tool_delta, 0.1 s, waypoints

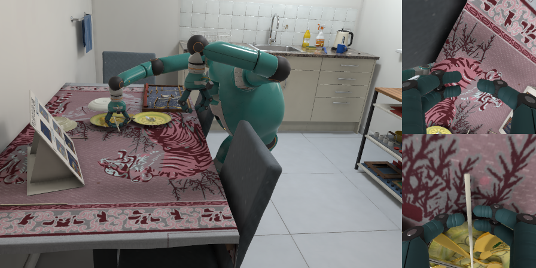R -392 670 1649, -1 100 6, -93 1 -37, 12, tips 0 -15 130, 12 14 131, -12 14 130. L 0 401 1168, 0 100 0, -79 0 -61, 21, tips 0 20 130, 12 -18 130, -12 -18 130. Base. Camera 690, 2 38 92, 100 -6 0

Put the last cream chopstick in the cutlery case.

R500500502500499501501t500500500i500500500m500501501 L500500500500500500501t500501500i500500501m500500501 B500500500
